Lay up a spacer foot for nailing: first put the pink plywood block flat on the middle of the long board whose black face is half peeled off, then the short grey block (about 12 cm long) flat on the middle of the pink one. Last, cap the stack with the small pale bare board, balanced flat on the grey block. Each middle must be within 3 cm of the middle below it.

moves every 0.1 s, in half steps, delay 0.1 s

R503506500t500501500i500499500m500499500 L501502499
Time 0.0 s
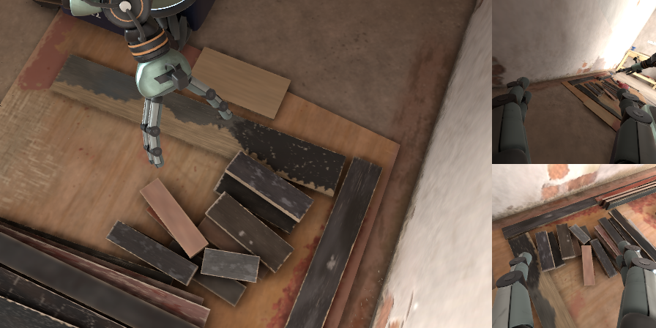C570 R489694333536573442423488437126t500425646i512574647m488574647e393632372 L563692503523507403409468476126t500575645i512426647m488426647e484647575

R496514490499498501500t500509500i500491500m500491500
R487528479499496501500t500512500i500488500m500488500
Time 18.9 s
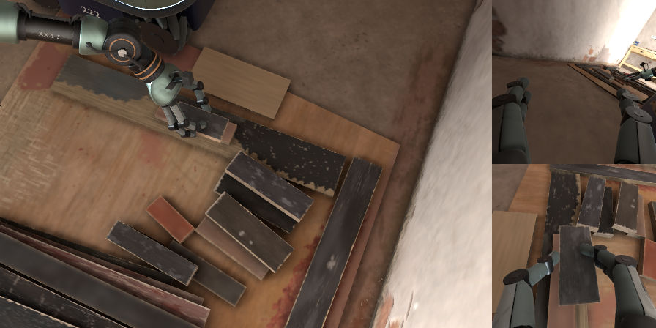C570 R488746366559574468466487407038t500471645i512516644m488535647e381676383 L563739503523507403408468476126t500575645i512426647m488426647e484694575

R483542525t500511497i500502500m500481496
R497538508
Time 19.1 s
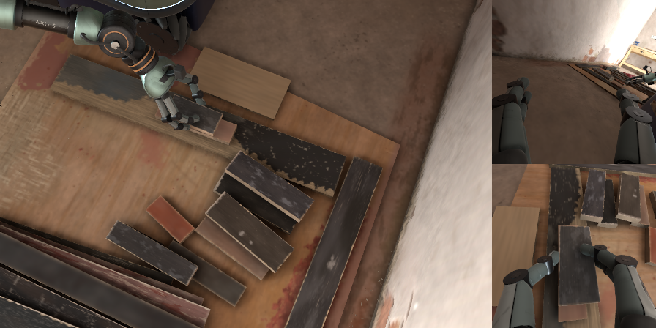C570 R485749370560573466462488408038t500471645i512517644m488535647e378678394 L563739503523507403408468476126t500575645i512426647m488426647e484694575

R503526500m500480496
Rt500513497i500499500
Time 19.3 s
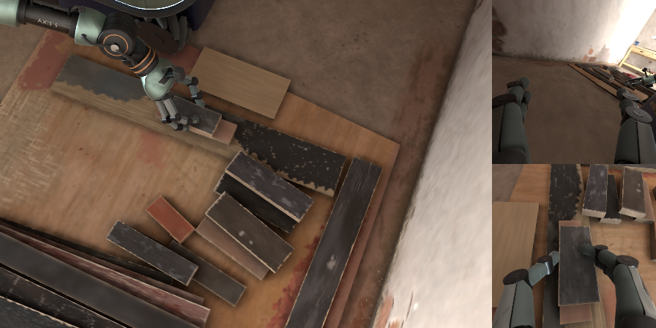C570 R485753370560573466462488408039t500471645i512518644m488535647e378681399 L563739503523507403408468476126t500575645i512426647m488426647e484694575

Rt500514496i500498500m500479495
Rm500478495
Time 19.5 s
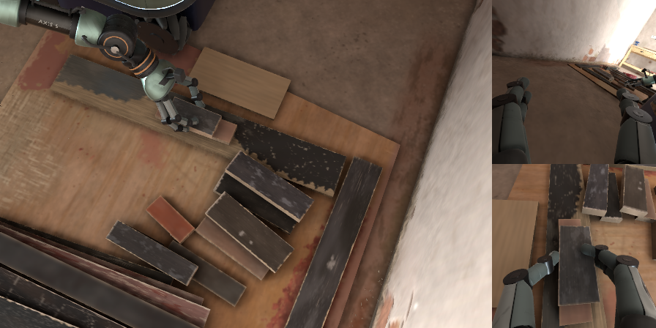C570 R485753370559573466462488408038t500471645i512518644m488535647e378682400 L563739503523507403408468476126t500575645i512426647m488426647e484694575

hold
Rt500513497m500479495
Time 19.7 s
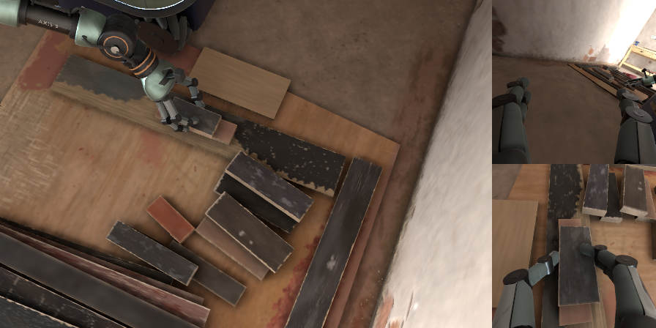C570 R485753370559573466462488408038t500471645i512517644m488535647e378682400 L563739503523507403408468476126t500575645i512426647m488426647e484694575

Rm500481496
R501502501t500512497i500501500
hold
R501504501t500511497
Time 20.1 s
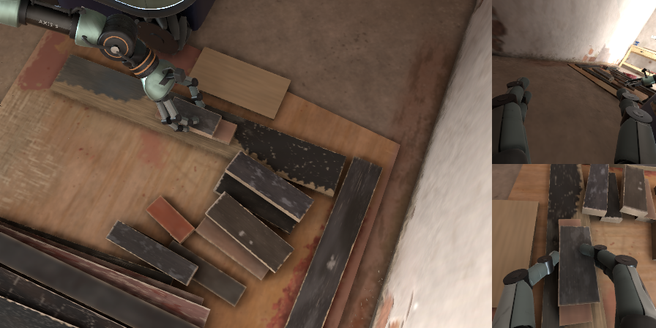C570 R485753370560573466462488408038t500471645i512517644m488535647e378681400 L563739503523507403408468476126t500575645i512426647m488426647e484694575

Rm500480496
hold
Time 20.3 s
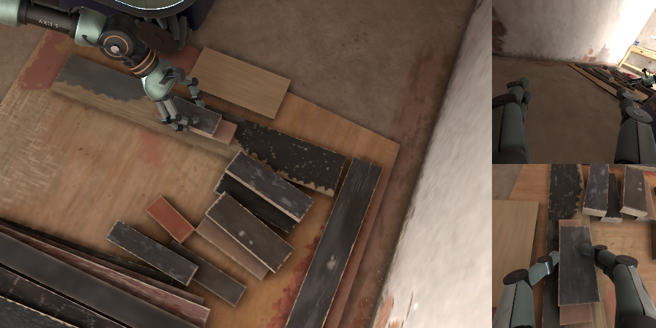C570 R485753370559573466462488408038t500471645i512517644m488535647e378681400 L563739503523507403408468476126t500575645i512426647m488426647e484694575

R503506500
R506510503499498501500
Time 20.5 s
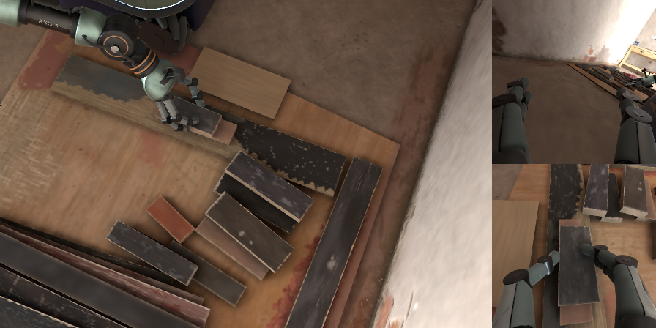C570 R485753370559573466462488408038t500471645i512517644m488535647e378682400 L563739503523507403408468476126t500575645i512426647m488426647e484694575

R506512506496498501500t500513497m500480495
R506514506496498501500
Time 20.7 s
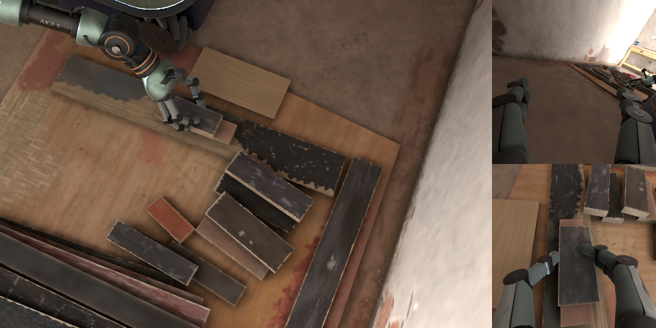C570 R485754371559573466463488408038t500471645i512517644m488535647e379682401 L563739503523507403408468476126t500575645i512426647m488426647e484694575

R504514504
R503516503
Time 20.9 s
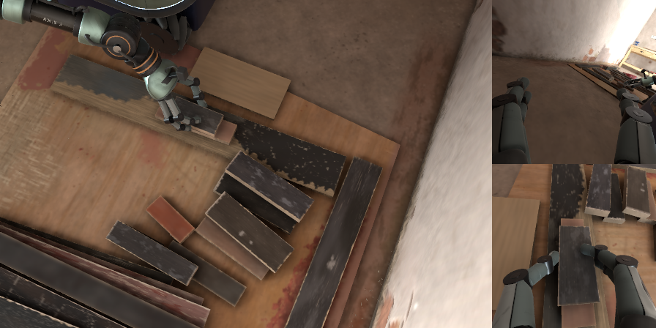C570 R486755371559573465463486408038t500471645i512517644m488535647e379684404 L563739503523507403408468476126t500575645i512426647m488426647e484694575

R501516501
R501516499
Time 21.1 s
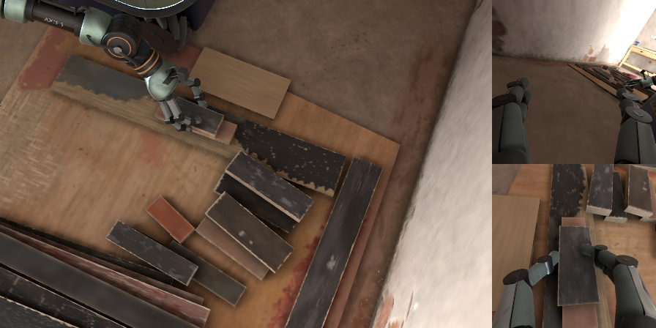C570 R486756372559573465463486408038t500471645i512517644m488535647e380685406 L563739503523507403408468476126t500575645i512426647m488426647e484694575

R501516499
R500514500
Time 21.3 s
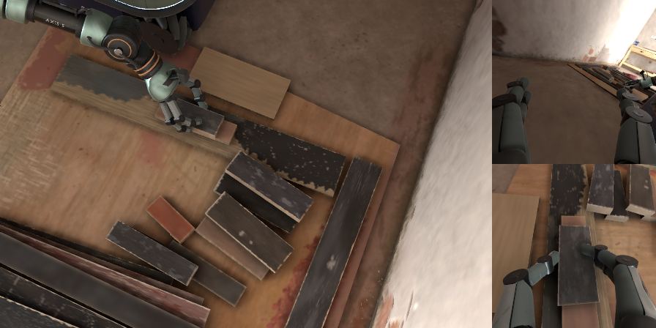C570 R486757371560572465463486408038t500471646i512517644m488535647e380686406 L563739503523507403408468476126t500575645i512426647m488426647e484694575

R500504500
hold
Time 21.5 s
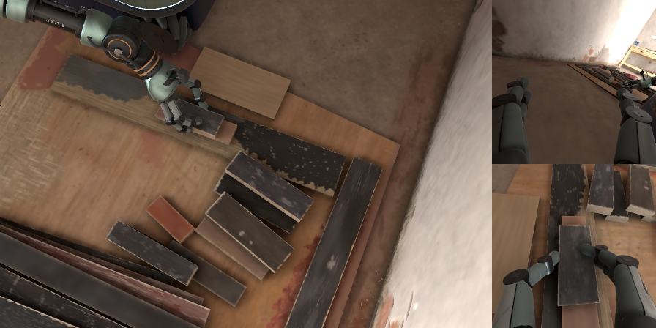C570 R486757371560572465464486408038t500471645i512518643m488535647e380686407 L563739503523507403408468476126t500575645i512426647m488426647e484694575

hold
hold
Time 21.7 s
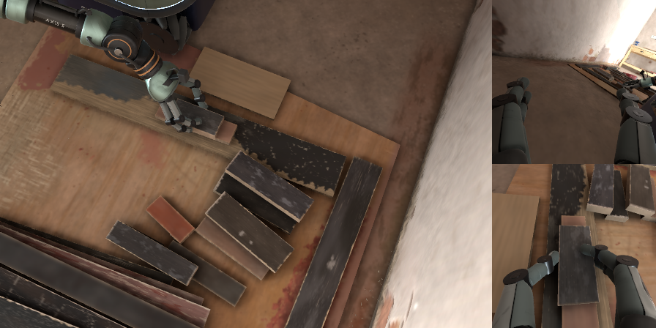C570 R486757371559573465463486408038t500471646i512517644m488535647e380685406 L563739503523507403408468476126t500575645i512426647m488426647e484694575

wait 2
R500502500t500507498i500499500m500488498
Rt500501500i500499500m500499500
R500502500t500499500i500502500m500501500
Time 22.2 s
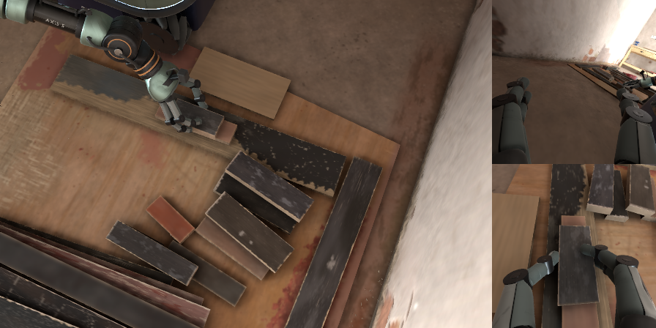C570 R486757371559573465463486408039t500470646i512517644m488535647e380685406 L563739503523507403408468476126t500575645i512426647m488426647e484694575

R500502500t500498500i500504500m500503500
R500500500t500496500i500505500m500503500
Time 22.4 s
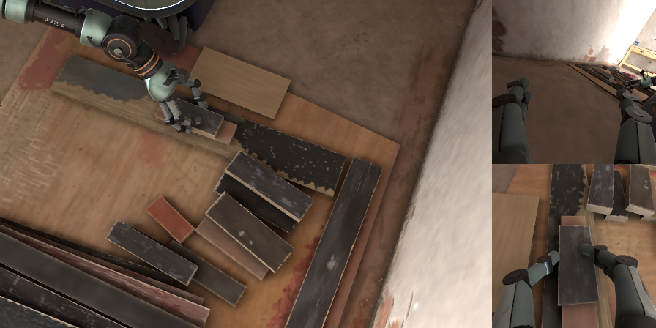C570 R486757371559573465463486408040t500469646i512517644m488536647e380685406 L563739503523507403408468476126t500575645i512426647m488426647e484694575

Rt500493500i500512502m500507500
Rt500486500i500522503m500513500
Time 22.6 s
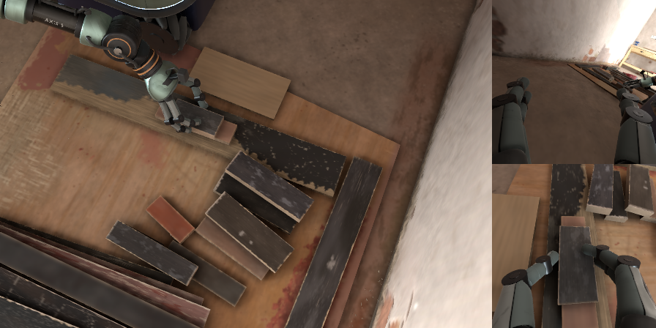C570 R486756371559573465463486408044t500468646i512520644m488538647e380685406 L563739503523507403408468476126t500575645i512426647m488426647e484694575

Ri500521503m500510500
Ri500515501m500504500
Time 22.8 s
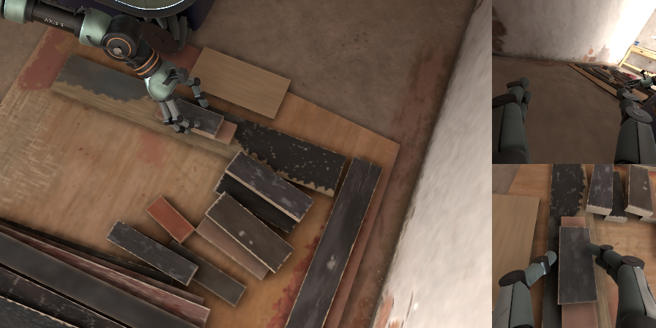C570 R486756371559573465463486408057t500462646i512529646m488543647e380685405 L563739503523507403408468476126t500575645i512426647m488426647e484694575

Ri500508500m500498500
R503504500
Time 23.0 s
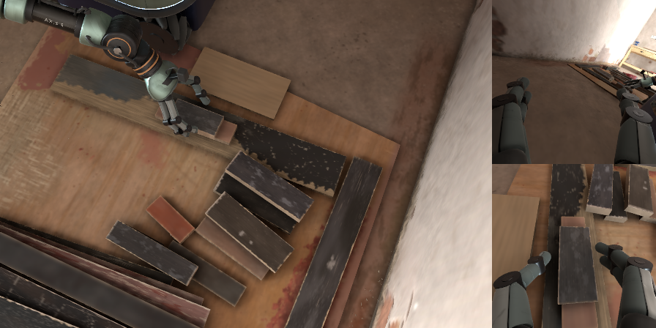C570 R486756371559573465463486408074t500454646i512542647m488548647e380685405 L563739503523507403408468476126t500575645i512426647m488426647e484694575

R503498500e496488504 L500496500e499492501
R500486500e494476503 L500484500e499480501
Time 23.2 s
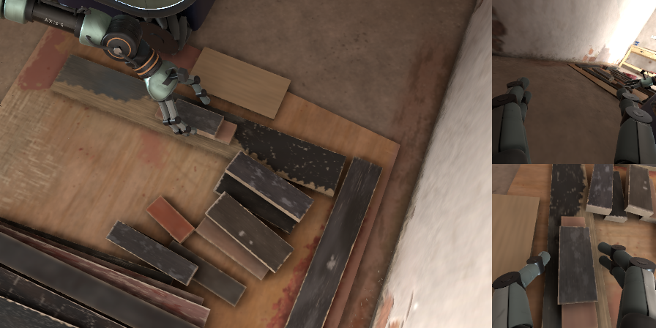C570 R486756371559573465463486408074t500454646i512544647m488546647e380685406 L563739503523507403408468476126t500575645i512426647m488426647e484694575

R500472500e493462504 L501470499e500466500
R500460500e493452501 L500458497e500456503
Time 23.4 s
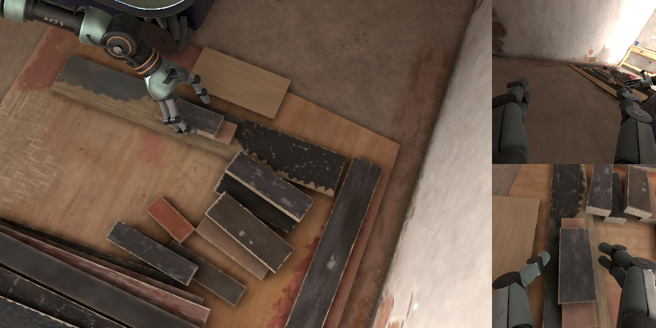C570 R486754371559573465463486408074t500454646i512545647m488546647e380683406 L563737503523507403408468476126t500575645i512426647m488426647e484692576

R501450499e492444497 L500446497e499448507
R501448499m500500499e490444496 L500446500e498448510
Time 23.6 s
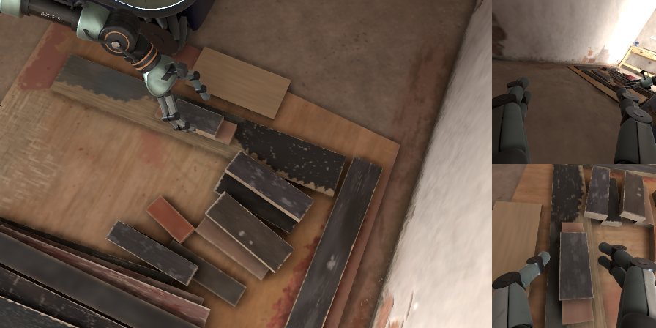C570 R486748371559573465463486408074t500454646i512545647m488546647e380676405 L563731503523507403408468476126t500575645i512426647m488426647e484685576

R501456501e493448501 L500454500e500452506
R501460501e493450507 L500458500e499454501
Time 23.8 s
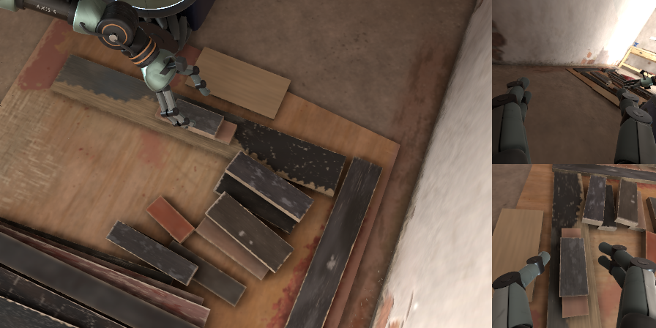C570 R486742371559573465463486408074t500454646i512545647m488545647e379671404 L563725503523507403408468476126t500575645i512426647m488426647e484680577

R500460500e493450507 L501458499e499454501
R501458499e493450504 L501458499e500454503
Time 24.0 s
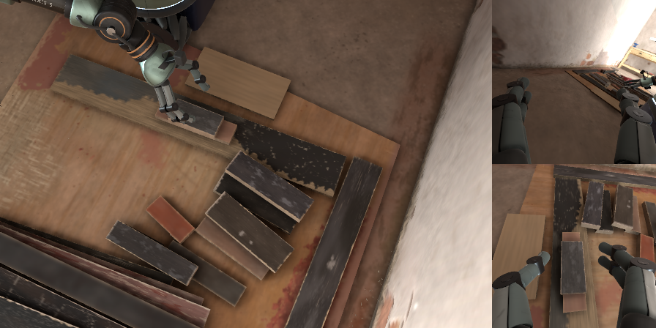C570 R486739371559573465463486408074t500454646i512545647m488545646e380669404 L563722503523507403408468476126t500575645i512426647m488426647e484677577

R500460500e493450504 L500458497e499454501
R500464500e494454508 L499462499e499456501
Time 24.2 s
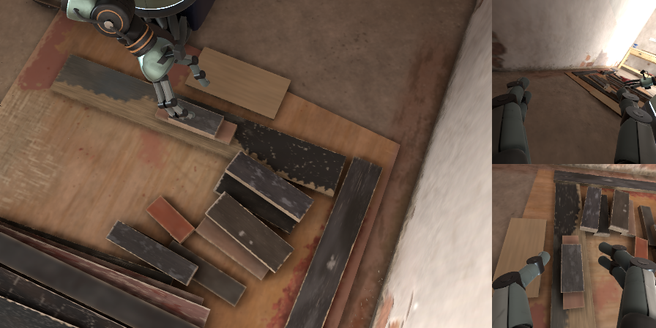C570 R486734371559573465463486408074t500454646i512545647m488545646e379664404 L563717503523507403408468476126t500575645i512426647m488426647e484673576

R500464500e494454508 L500462500e499456501
R501462499e493452507 L501460499e500454503
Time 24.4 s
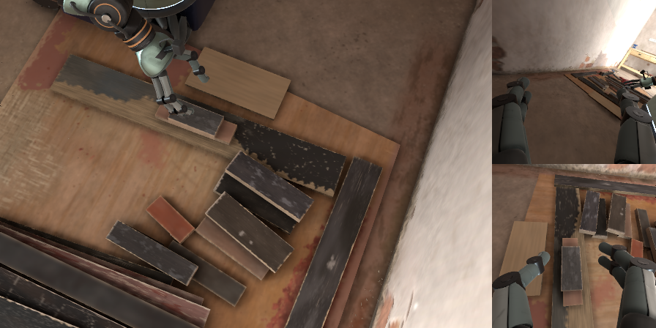C570 R486730371559573465463486408074t500454646i512545647m488545646e380659404 L563712503523507403408468476126t500575645i512426647m488426647e484668576

R501460499e493450507 L500458497e500454503
R503464500e494452511 L500462497e499456501
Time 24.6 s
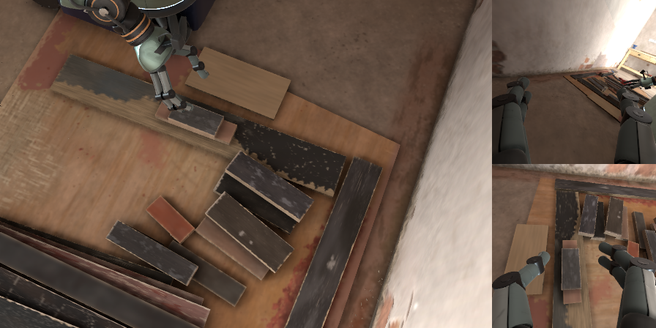C570 R486725371559573465463486408074t500454646i512545647m488545646e380655404 L563708504523507403408468476126t500575645i512426647m488426647e484664576

R503472500e497456517 L500470500e500460494
R500486500e496470516 L501484499e500474497
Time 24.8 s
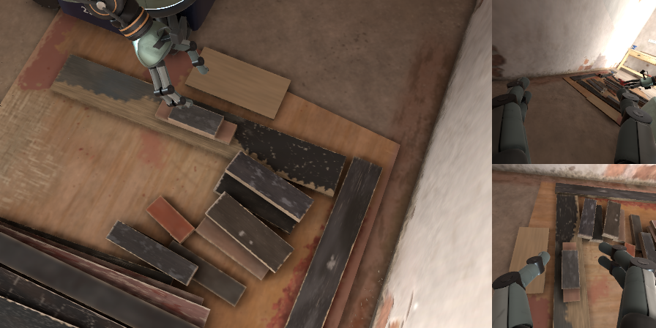C570 R486721371559573465463486408074t500454646i512545647m488545646e380650404 L563703503523507403408468476126t500575645i512426647m488426647e484659576

R500498500
hold
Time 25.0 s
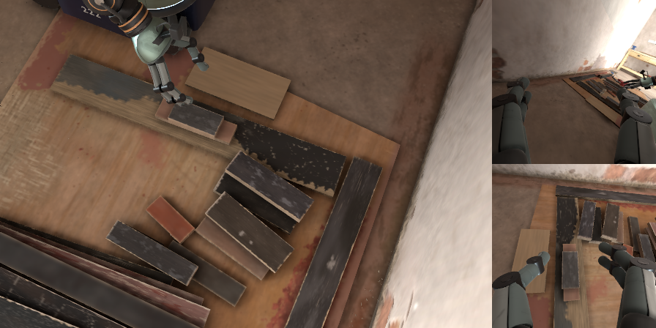C570 R486719371559573465463486408074t500454646i512545647m488545646e380647405 L563701504523507403408468476126t500575645i512426647m488426647e484656575

hold
hold
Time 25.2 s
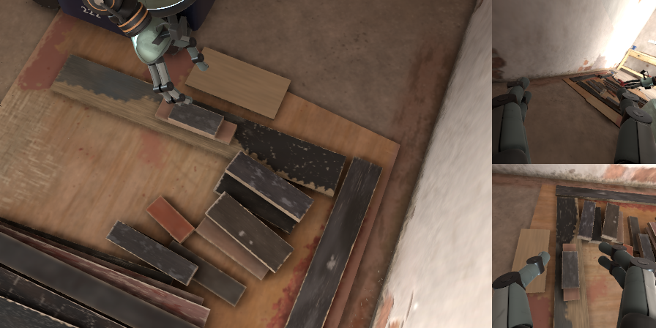C570 R486719371559573465463486408074t500454646i512545647m488545646e380648405 L563701503523507403408468476126t500575645i512426647m488426647e484656575

hold
R508514506503504506500t500492500i500508500m500507500
R517526514508510511500t500484500i500516500m500516500
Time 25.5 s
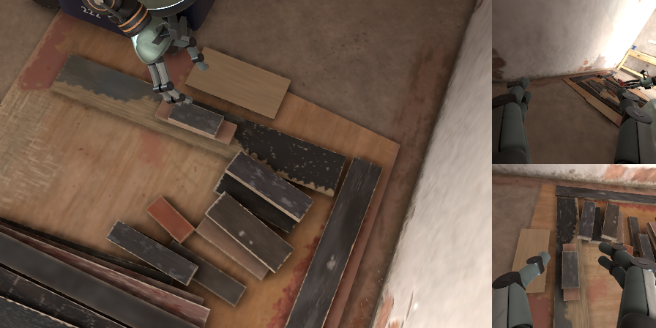C570 R486719371559573465463486408074t500454646i512545647m488545646e380647405 L563701503523507403408468476126t500575645i512426647m488426647e484656575

R529538524514512517500t500476499i500519500m500521500
R539548534520512523500t500482500i500519500m500515501
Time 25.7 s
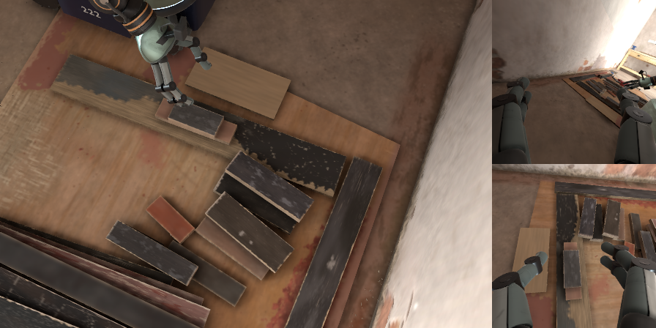C570 R487721373555576465461487409087t500447646i512552647m488552647e383651409 L563701503523507403408468476126t500575645i512426647m488426647e484656575

R543554541522510528500m500511500
R546554544524506530500m500506500
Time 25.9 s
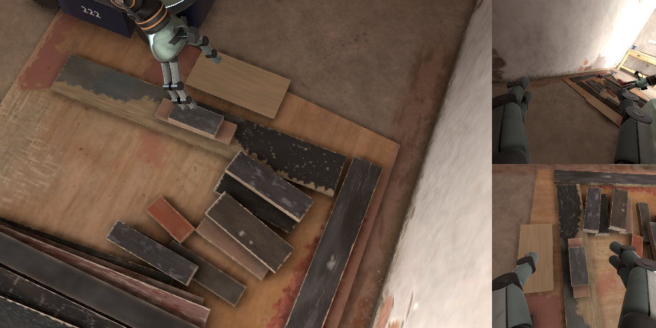C570 R491726376548582468458489410115t500432646i512564647m488565647e391658416 L563701503523507403408468476126t500575645i512426647m488426647e484656575

R546552544524502533500t500498500i500502500
R543550544524500533500
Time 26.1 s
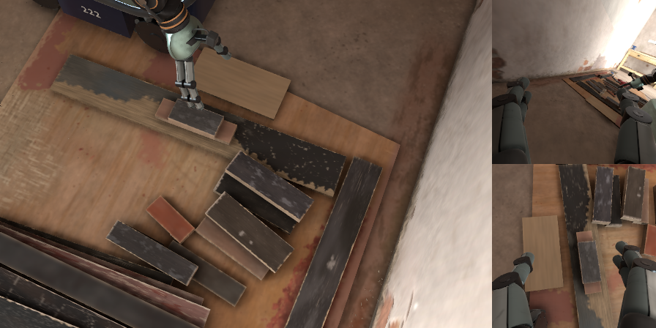C570 R495731381538589474456492410124t500429646i512570647m488570647e401664422 L563701503523507403408468476126t500575645i512426647m488426647e484656575

R543550544522498531500
R543554544522496531500
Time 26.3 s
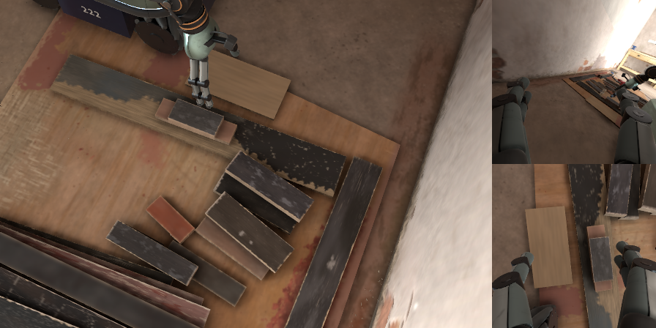C570 R500736386527594481457494410126t500428646i512571647m488571647e412668424 L563701503523507403408468476126t500575645i512426647m488426647e484656575

R539558543521494533500
R536564540520494531500
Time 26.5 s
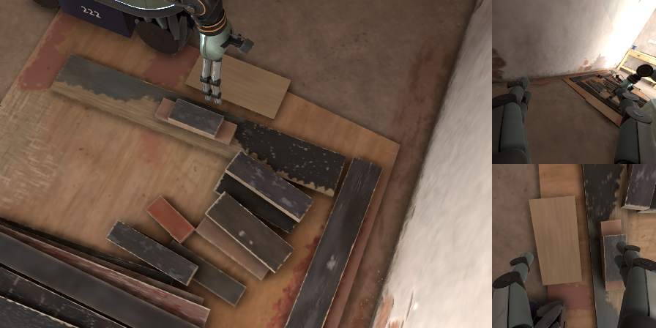C570 R504741391517598489458497409126t500428646i512571647m488571647e423670425 L563701503523507403408468476126t500575645i512426647m488426647e484656575

R527564530514496523500
R515564519510496513500
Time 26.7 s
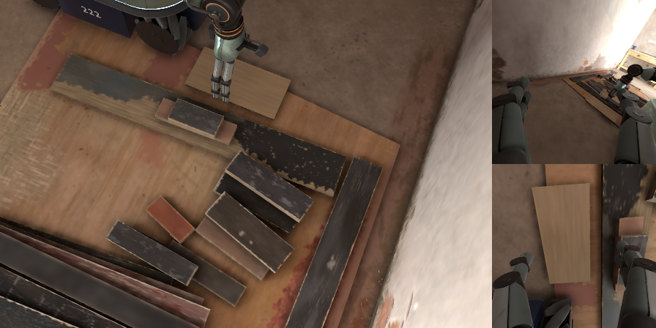C570 R507748395505600496461499408126t500428646i512571647m488571647e434671425 L563701503523507403408468476126t500575645i512426647m488426647e484656575

R504554507
R500542500
